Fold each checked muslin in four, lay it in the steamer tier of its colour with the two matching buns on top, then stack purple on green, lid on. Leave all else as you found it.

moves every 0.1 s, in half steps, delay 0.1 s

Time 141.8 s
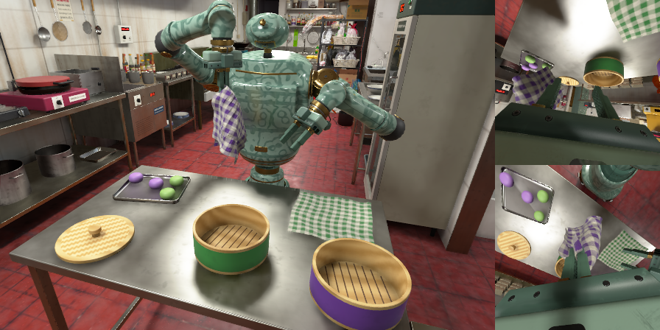C525 R481548483500600500587501549003e429511530 L532583468435570472540500408059e629578503

hold
hold
hold
hold
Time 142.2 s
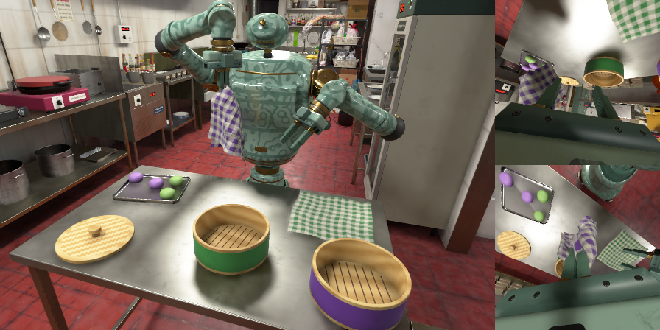C525 R481548483500600499587501549003e429511530 L532583468435571472540500408059e629578503

hold
hold
hold
hold
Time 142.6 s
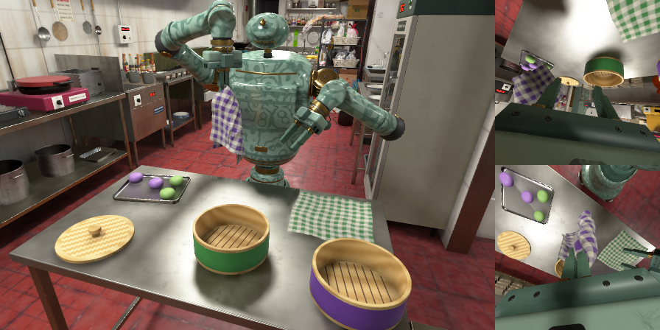C525 R481548483500600499587501549003e429511530 L532583468435571472540500408059e629578503

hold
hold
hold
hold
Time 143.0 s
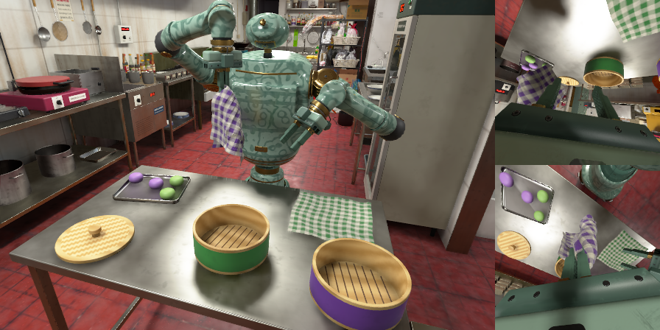C525 R481548483500600499587501549003e429511530 L532583468435571472540500408059e629578503

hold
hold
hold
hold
